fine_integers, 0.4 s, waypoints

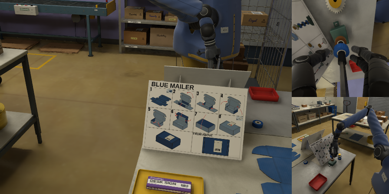R 514 -517 904, 25 18 -95, -42 90 5, 63, tips 0 -43 177, 15 42 178, -15 42 178. Base. Camera 1493 -1711 1529, -72 52 -47, 57 82 2
51443,-51732,90423,-6054,27816,1719,6284,0,-4345,17662,1517,4194,17783,-1517,4183,17794,0,0,0

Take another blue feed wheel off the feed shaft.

51549,-51646,90362,-6049,27809,1729,3748,0,-2933,17669,1517,2820,17788,-1517,2809,17799,2,-1,2
